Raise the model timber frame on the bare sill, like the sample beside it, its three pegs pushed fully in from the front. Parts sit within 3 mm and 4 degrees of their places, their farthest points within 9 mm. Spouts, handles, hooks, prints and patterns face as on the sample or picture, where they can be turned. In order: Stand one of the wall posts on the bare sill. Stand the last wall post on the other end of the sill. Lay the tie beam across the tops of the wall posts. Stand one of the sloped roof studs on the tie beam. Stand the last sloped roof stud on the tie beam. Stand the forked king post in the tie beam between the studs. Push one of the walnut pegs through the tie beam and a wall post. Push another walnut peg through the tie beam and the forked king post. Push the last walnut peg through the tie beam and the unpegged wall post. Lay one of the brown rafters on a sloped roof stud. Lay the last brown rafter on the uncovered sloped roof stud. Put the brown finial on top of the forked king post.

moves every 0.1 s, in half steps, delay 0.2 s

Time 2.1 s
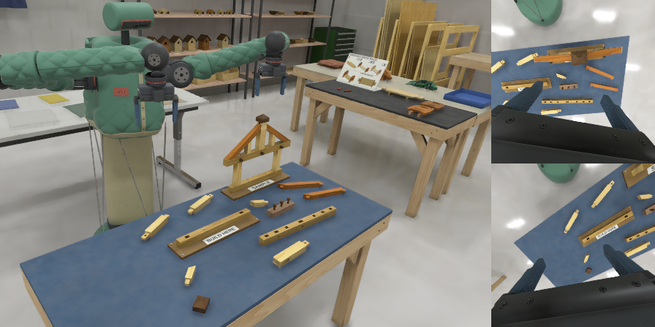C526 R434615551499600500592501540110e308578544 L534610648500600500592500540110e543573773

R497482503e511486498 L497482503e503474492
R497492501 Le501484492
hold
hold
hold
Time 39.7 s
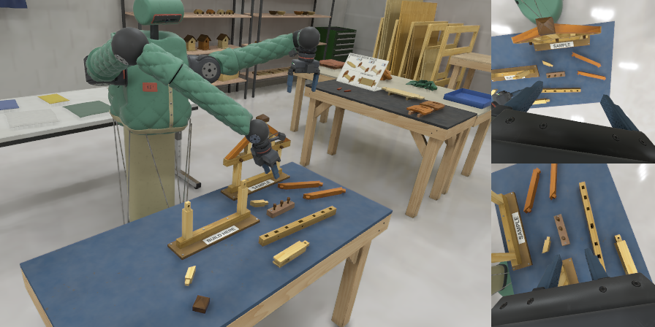C526 R542671576535590525562498421044e412556565 L567603645500600500592500540110e576565770

R574590488e571674514
R567598490497500501500e570670529
R558602493497500501500e563668539 Le503500491
R546596497e558652546
R530586500e545618548
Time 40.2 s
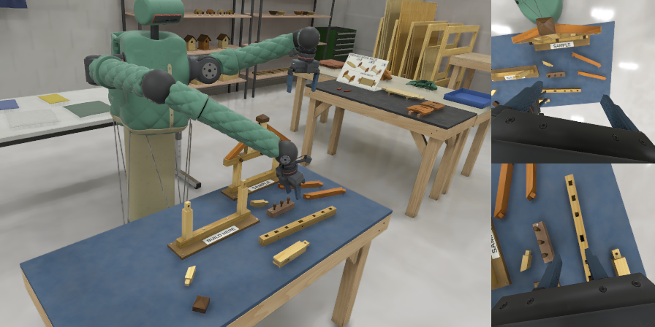C526 R564693573527594522562500421044e431591570 L567603645500600500592500540110e576565770

R516568502
R508546503
R502532501
R500512500
R497504501
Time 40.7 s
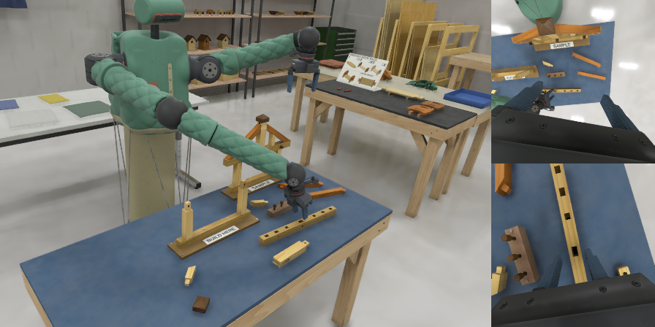C526 R573713573527594521562500421044e440614577 L567603645500600500592500540110e576565770

hold
hold
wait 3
R495496502
hold
R496494501
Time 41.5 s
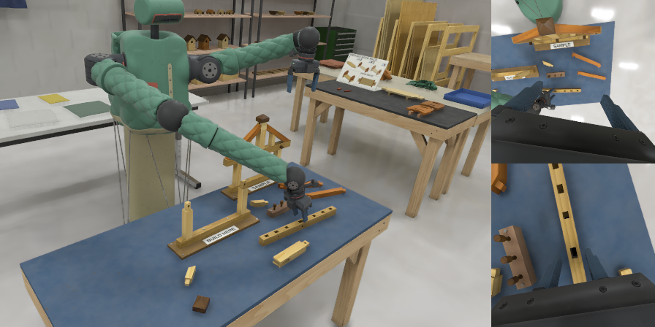C526 R573715573527594521562500421044e440615578 L567603645500600500592500540110e576565770

hold
hold
R497504503
R499512504
R501526503500502500500e523556531
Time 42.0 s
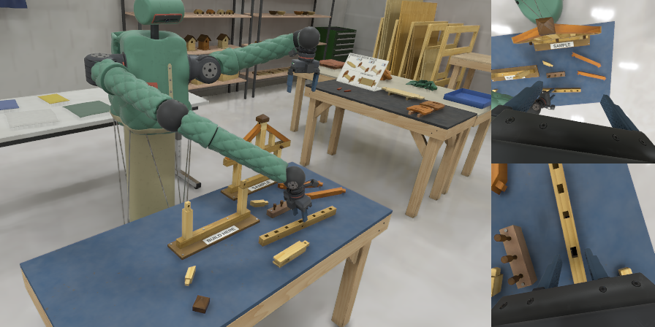C526 R573715573527594521562500421044e440615578 L567603645500600500592500540110e576565770

R502534501e520572534
R501538503501502503500e523572542
R501530503
R499518504
R497506501
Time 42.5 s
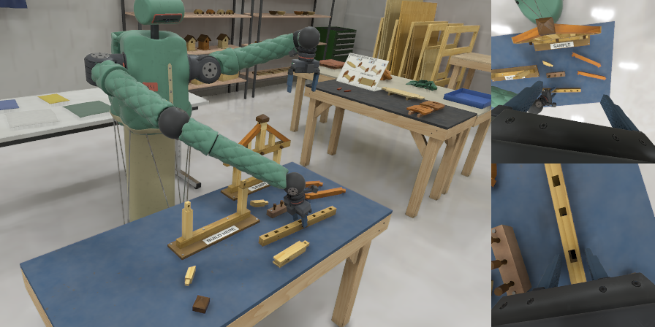C526 R574723574527594521561501421044e441624581 L567603645500600500592500540110e576565770

R497502503
hold
hold
R497496501498500499460
R497496501498500499460
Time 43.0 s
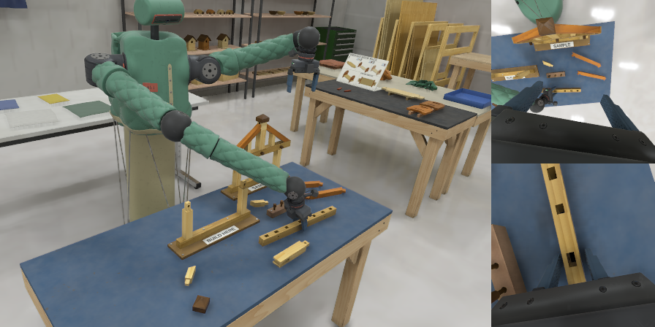C526 R574726574526594521561501421044e443627583 L567603645500600500592500540110e576565770

R495494502501500498460
R495494502501500498460
R496496501500500500490
R497496501500500500490
R497496501500500500490
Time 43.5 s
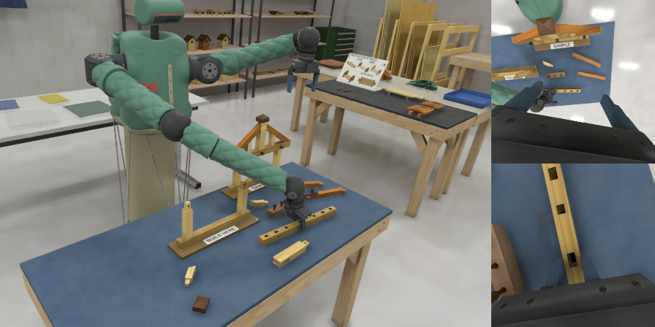C526 R574726574527594521561500421028e442627582 L567603645500600500592500540110e576565770

hold
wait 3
R495486502
R493474502
R490452499
R482434498
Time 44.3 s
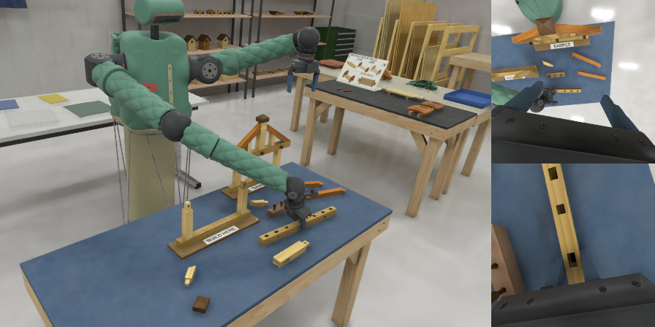C526 R574726574527594521561501421028e442627582 L567603645500600500592500540110e576565770

R465414492500498500500
R446404490
R427402485501498498500
R410406483501496498500e430428439 Le503498491
R401416480e424430444
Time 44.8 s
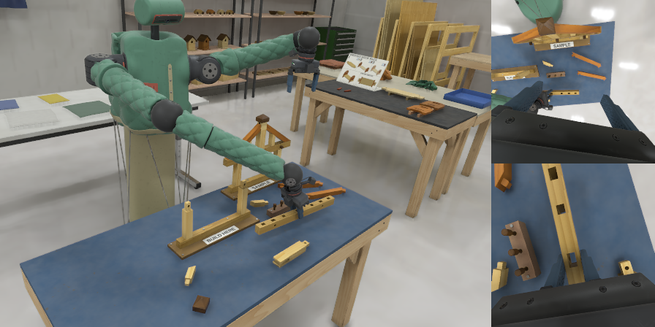C526 R569712573526594521561500421028e434612572 L567603645500600500592500540110e576565770

R395420478500496500500
R395428480
R393430479501496503500
R389432478
R387436477500496500500e408456466
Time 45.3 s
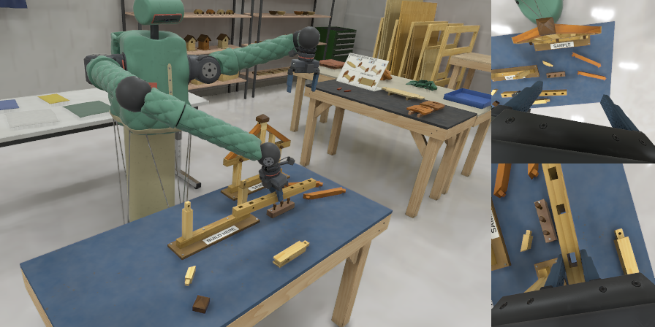C526 R543689568527594521563499423028e410589555 L567603645500600500592500540110e576566770

R383438476e403460468
R383442476500496500500e404468472
R381448475502496501500e400474476
R385460477502496501500e403480481
R393476477
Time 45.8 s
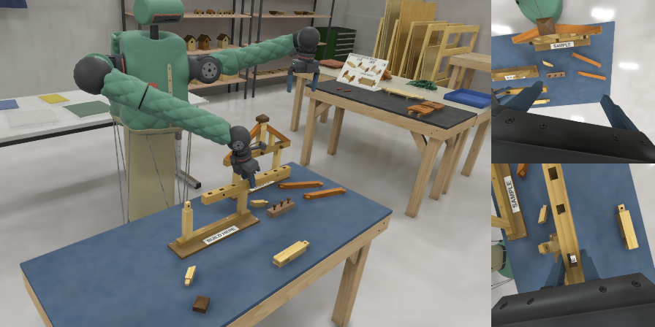C526 R514674562526594522566499425028e381575546 L567603645500600500592500540110e576566770

R409492481500498500500
R433512487500496500500
R457526491
R478530496
R490520499
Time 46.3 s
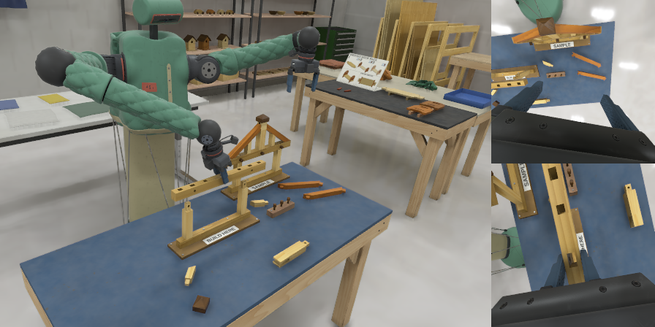C526 R490670557526594523568499427028e358571542 L567603645500600500592500540110e576567770

R496508501
hold
hold
hold
hold
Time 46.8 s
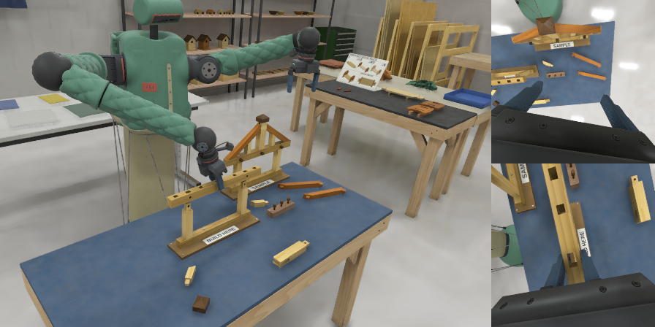C526 R488676556525594523568500427028e357574541 L567603645500600500592500540110e576567770

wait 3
R497496501
hold
hold
R497498503
R497500503
R497504503
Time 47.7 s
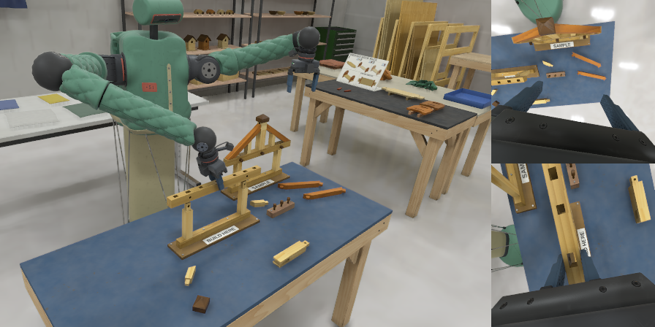C526 R488676556525594523568500427028e357574541 L567603645500600500592500540110e576567770

R496504501498500499500
R496506501
R497504501e519508500
R497506503
R497504501
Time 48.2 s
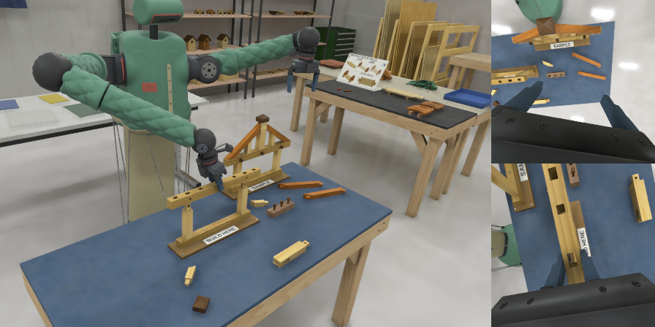C526 R488678556525594522568499427028e357574541 L567603645500600500592500540110e576567770

R496508501
R497508501
R496508499
R496506499
R496508501
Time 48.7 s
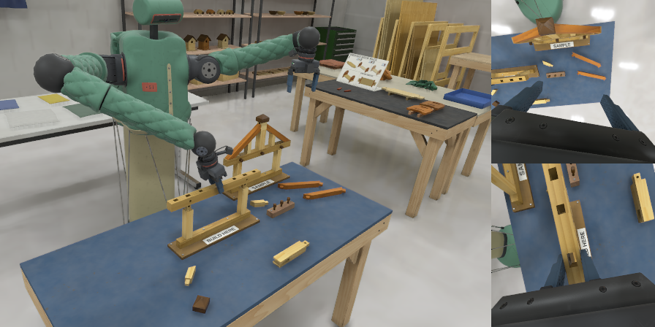C526 R488680557526594523568499427028e358575541 L567603645500600500592500540110e576567770

R497506501
R496508501
R496508501
R496508501
R497508501
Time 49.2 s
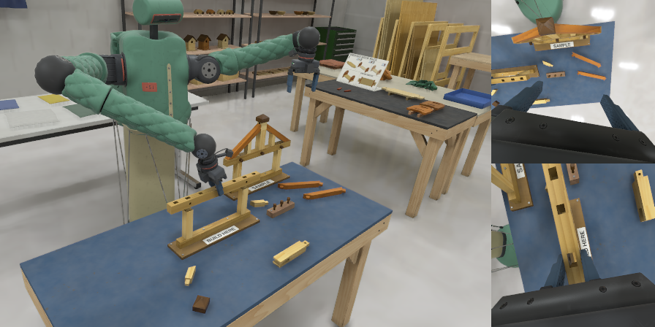C526 R488682557525594523568499427028e358576541 L567603645500600500592500540110e576567770

R496508501
R496508501
R497508501
R497508501
R497508503
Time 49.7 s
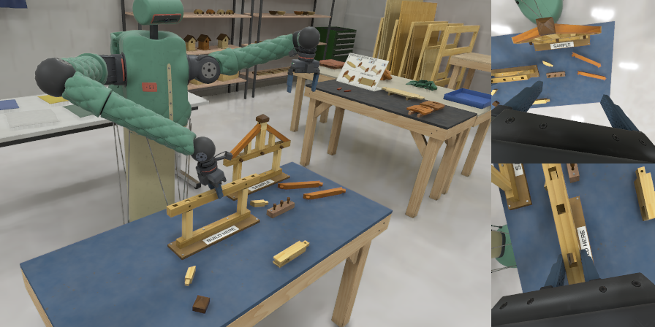C526 R488685556526594523568499427028e359578540 L567603645500600500592500540110e576567770

R497512503
R497516503
R497520503
R497524503
R498496499
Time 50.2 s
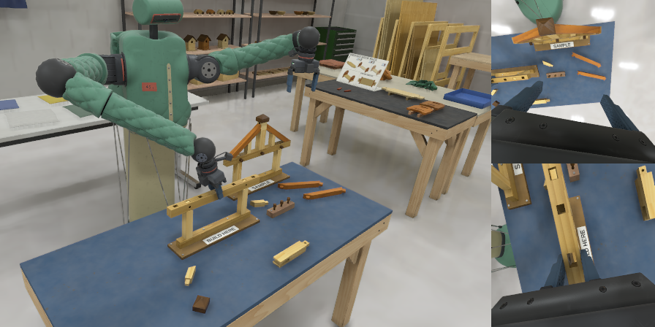C526 R488686557525594523568499427028e359579540 L567603645500600500592500540110e576566770

hold
hold
hold
hold
hold
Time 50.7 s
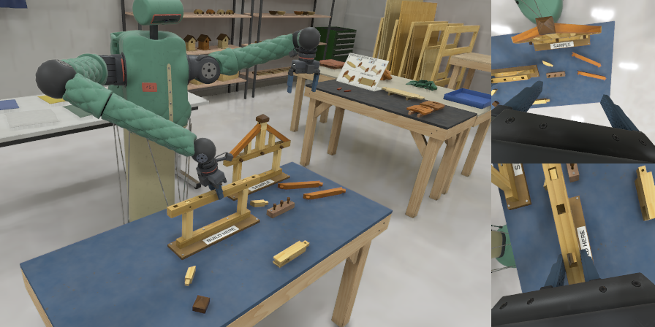C526 R488686556525594523568500427028e359579540 L567604645500600500592500540110e576566770

hold
R497498501500500500510
R497498501500500500508
hold
hold
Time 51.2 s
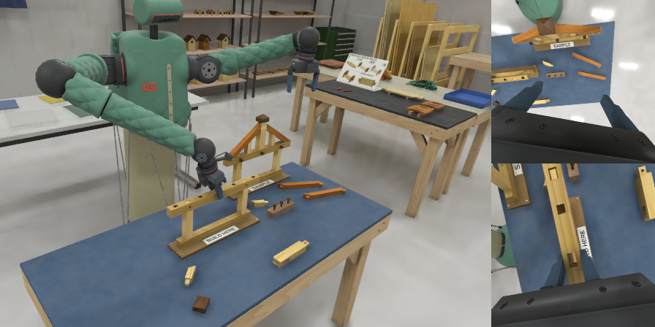C526 R488686556526594523568499427034e359579540 L567603645500600500592500540110e576567770

hold
R496488501
R492478497
R488458492
R482442485498498499503
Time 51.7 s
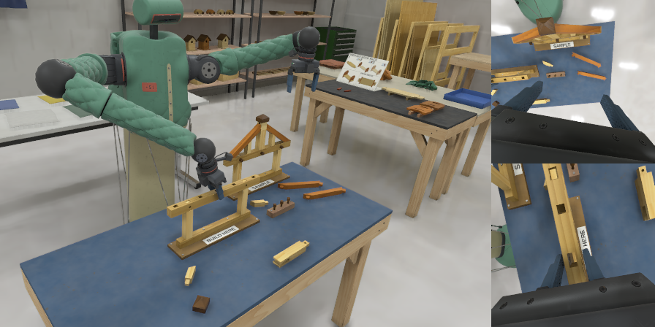C526 R488686556525594523568499427036e359579540 L567603645500600500592500540110e576567770

R479424469493494502500e485466505
R478418454486488504500e488456509
R479428440482480504500e499466508
R478452429479474505500e506480506
R478478412476470508500
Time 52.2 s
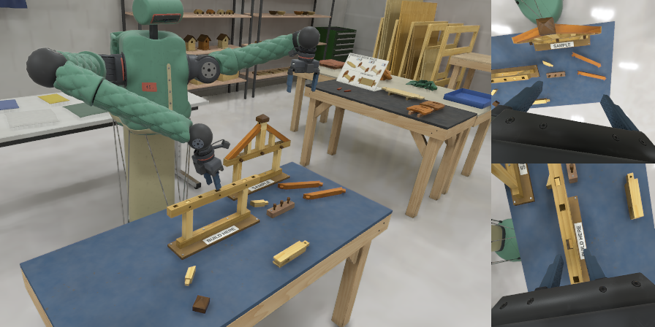C526 R484670550524595519572496430039e353570541 L567603645500600500592500540110e576567770

R476500398473470510500
R474514393473470512500
R474520393474468512500e532512499
R476530400476470513500
R477542409478472514500
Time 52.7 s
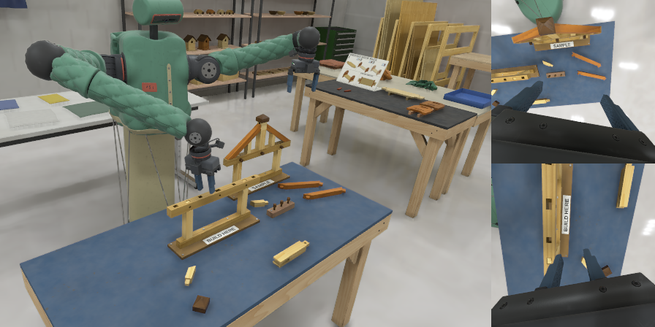C526 R478666526513599503587490452039e353567542 L567603645500600500592500540110e576567770

R480566425481476512500
R483588435483478511500
R486606449486482510500e551566493
R489612458487484508500e553566495
R490612469489486507500
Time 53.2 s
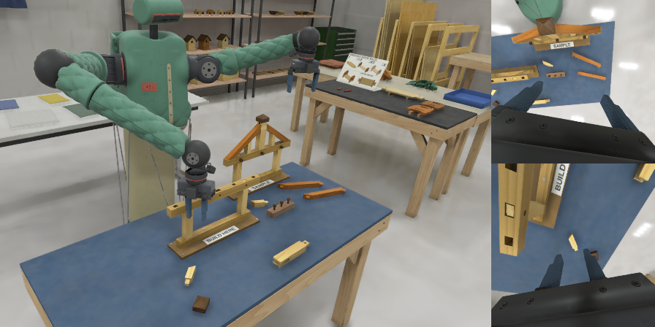C526 R473680504503599488597494477039e359573541 L567603645500600500592500540110e576567770

R492604474492490506500e536592494
R493590483494494504500e524600493
R494568487495496502500
R494546492
R497524497498498499500
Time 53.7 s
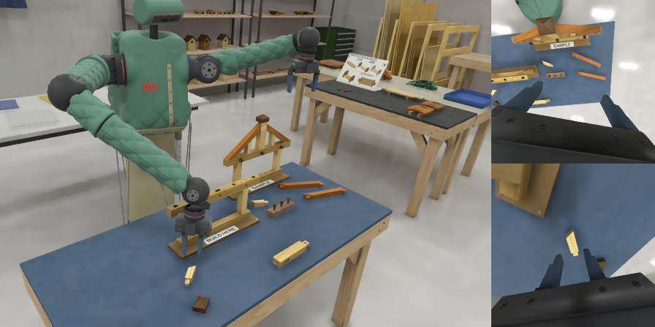C526 R471708495498598481599500488039e366591539 L567603645500600500592500540110e576567770

R497510501
hold
hold
hold
R496504499
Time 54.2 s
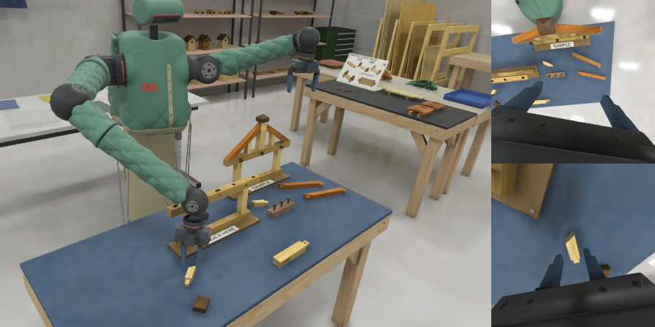C526 R471716494498598479599500490039e367597539 L567603645500600500592500540110e576567770

R496514499
R499528497
R499536496501500503500
R498536495
R499532497500500500500
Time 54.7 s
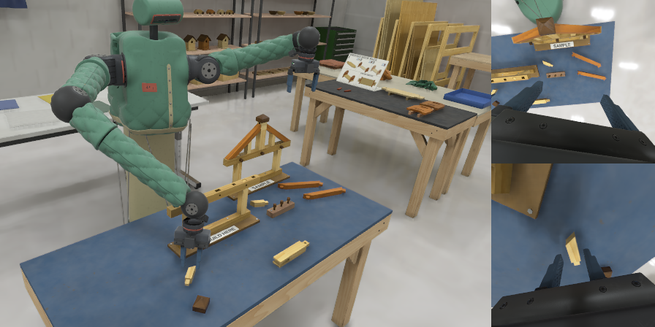C526 R471719493498598479599500489039e368599539 L567603645500600500592500540110e576567770

R498520499
R497512501
hold
hold
R497496501500500500461
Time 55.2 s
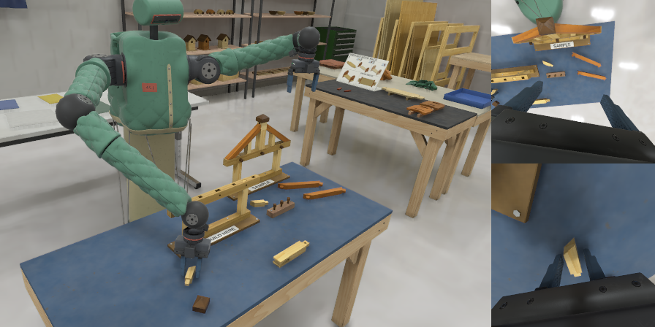C526 R471727492497598480599501489039e370605540 L567603645500600500592500540110e576567770

hold
hold
hold
hold
hold
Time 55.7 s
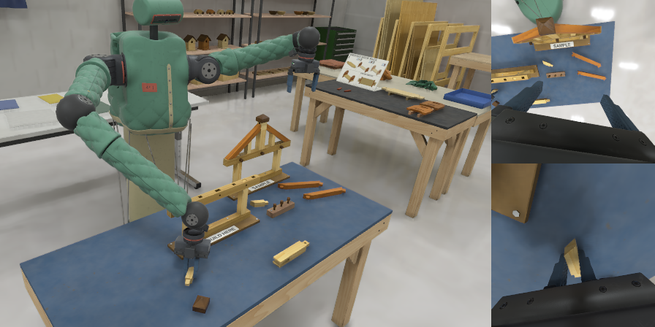C526 R471727492497598480599501489021e371605540 L567603645500600500592500540110e576567770

R497490501501500496500
R499480502503500492500
R501464503507502487500
R504452508509502480500
R505436510514504471500
R509424516519506464500e435500492
R512414519523508459500
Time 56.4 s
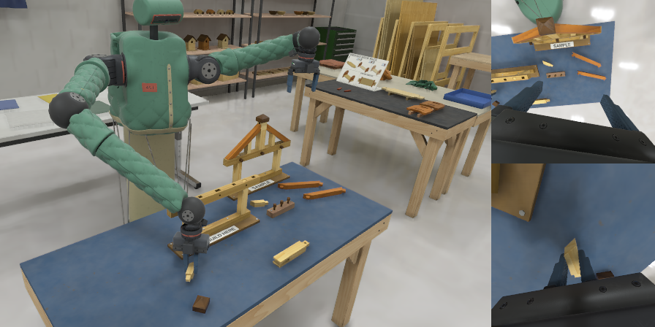C526 R472721493506598484599492488021e364603539 L567603645500600500592500540110e576567770

R515408524526510456500
R514410526529514455500
R515410524529516455500
R516414527530516456500
R516412527530520456500e446544504
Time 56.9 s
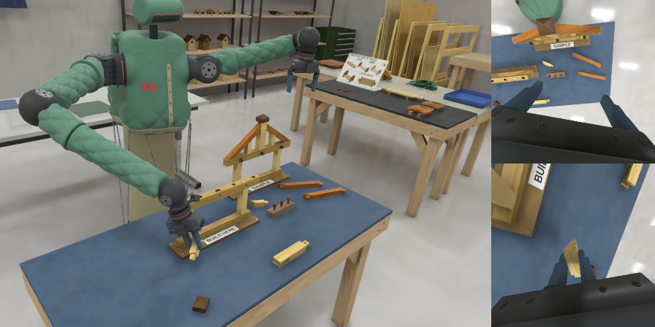C526 R475702497535593499591465478021e342603537 L567603645500600500592500540110e576567770

R515416529532522458500e449544507
R513416528533524461500e452544509
R513422530533526461500e456546510
R515426531532528463500e463544510
R515430531534530463500e471540509
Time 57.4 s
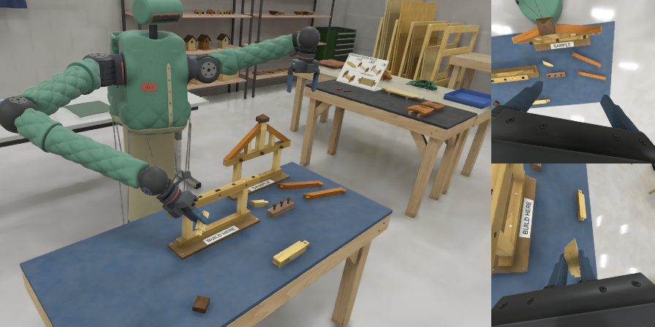C526 R480680504569572512567444451021e324611539 L567603645500600500592500540110e576567770

R515436535536532464500e471530509
R515440537535536466500
R515448537534536470500
R516454539533536473500
R517462542532538475500
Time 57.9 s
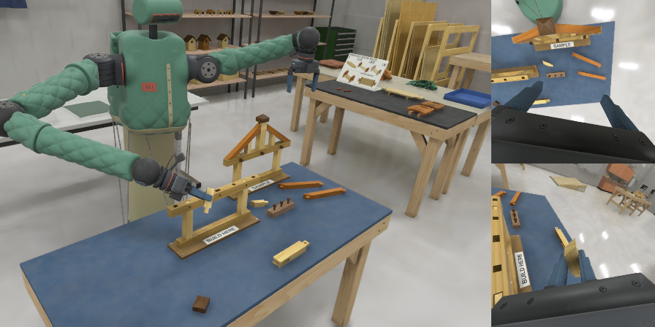C526 R485661513592539505526450418021e313615541 L567603645500600500592500540110e577567770

R517468542529538478500e550392490
R514476543526542480500e558408493
R514486550525544483500e572434494
R516484557524546485500
R518490564524548487500
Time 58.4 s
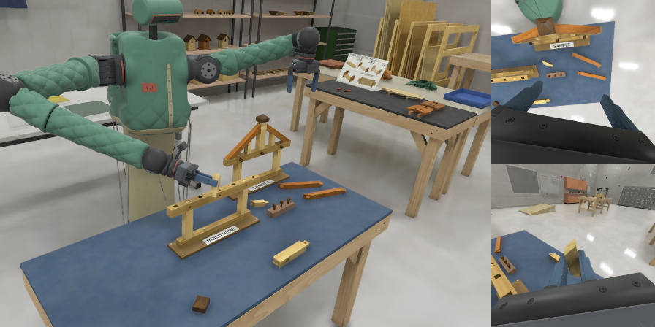C526 R489653522596522484490471405021e320592540 L567603645500600500592500540110e576568770

R520490571521548488500
R522490582518546491500
R525492592513542494500e621502500
R528498601510536497500
R530510606507530498500
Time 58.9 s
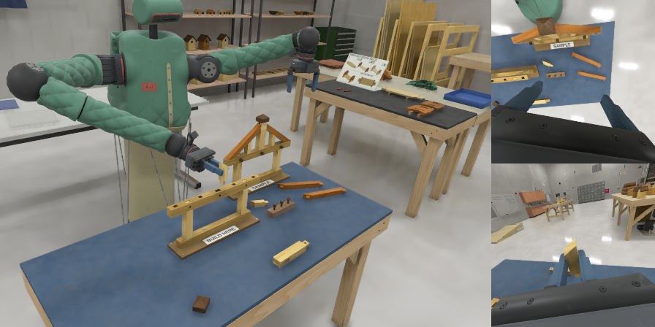C526 R494650540582518446446495416021e341583539 L567603645500600500592500540110e576567770

R528526595503522499500
R523542580501512498500
R515548554501506498500e569548507
R508546532
R503536516
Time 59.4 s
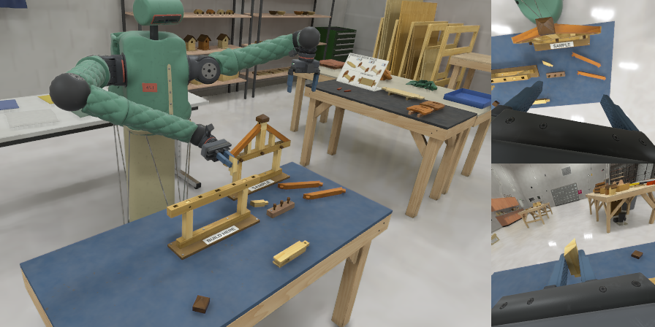C526 R502656564568520429428500431021e369591540 L567603645500600500592500540110e576566770

R499526508
R499508502
hold
hold
hold
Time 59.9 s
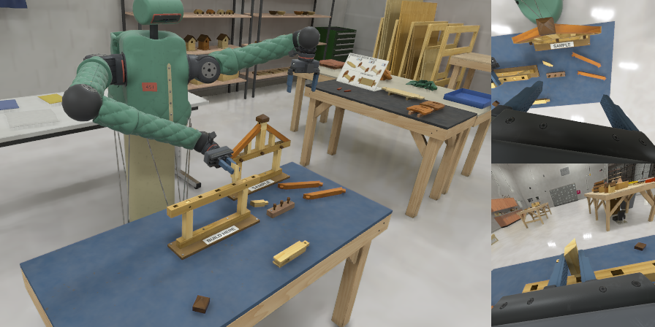C526 R504665568567520429427500432021e376597541 L567603645500600500592500540110e576566770

hold
hold
R496496501
hold
R496496501
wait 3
R497500501
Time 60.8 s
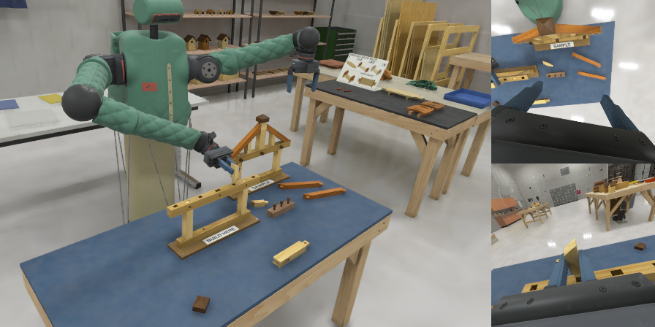C526 R503665568567520429427500432021e375597541 L567603645500600500592500540110e576566770

R497504501
R499508504499500502500
R499508504501500503500
R499508502
R497508501
R496508501
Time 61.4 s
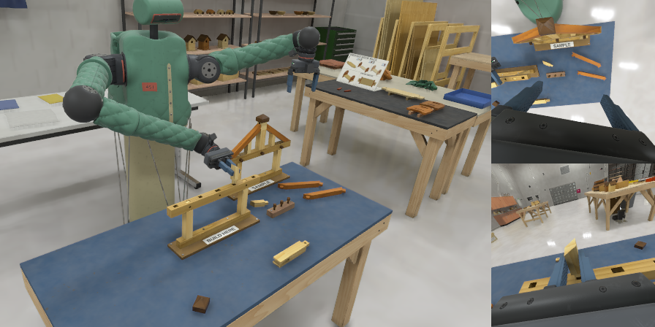C526 R504667569567521429427500431021e376598541 L567603645500600500592500540110e576566770

R496508501
R497508501
R497508501
R497510501
R497512501500500500500
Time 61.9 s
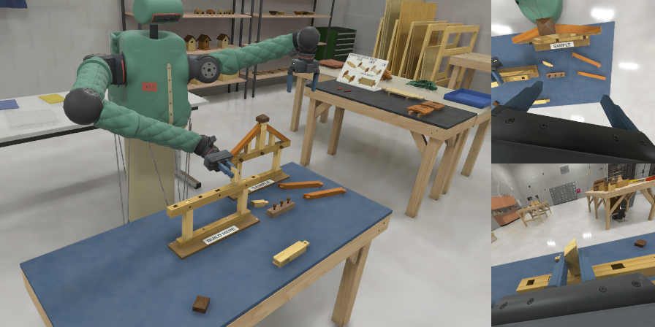C526 R503669569567521429427500432021e376600541 L567603645500600500592500540110e576566770

R497512501
R496512501500500500500
R496512501
R496514501
R497514501
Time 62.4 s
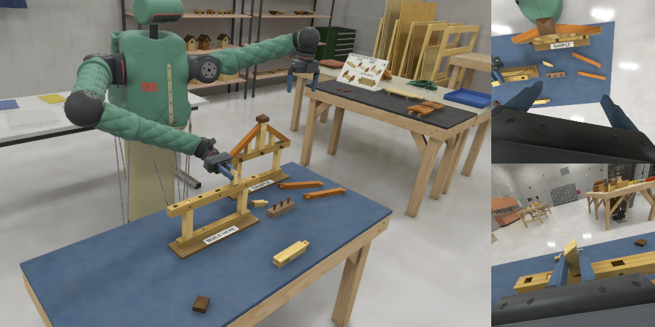C526 R503671569567520428427500432021e377602541 L567603645500600500592500540110e576566770

R497514501
R496516501
R498498499500500500500
R498498499501500503500
hold
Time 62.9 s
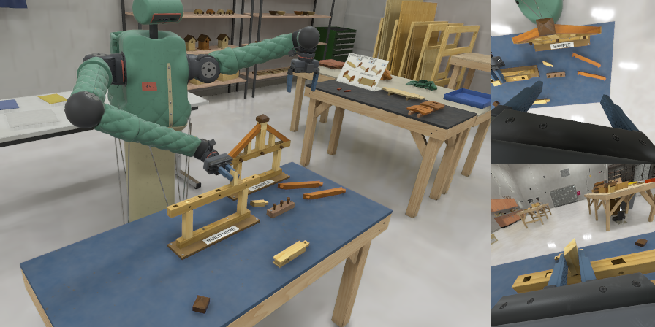C526 R503672569567519428427500432021e377604541 L567603645500600500592500540110e576566770

hold
R495498502500500500500
hold
R496498501500500500510
hold
